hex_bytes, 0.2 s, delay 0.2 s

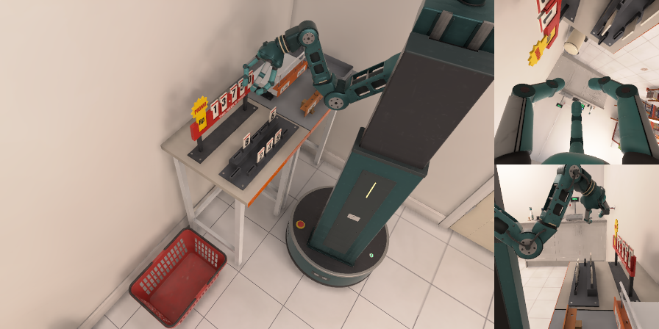R 45 768 881, -49 65 -58, 78 3 -63, 44, tips 0 -31 152, 26 15 152, -26 15 153. Base. Camera 1086, 3 81 59, 100 -3 0

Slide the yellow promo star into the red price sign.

done
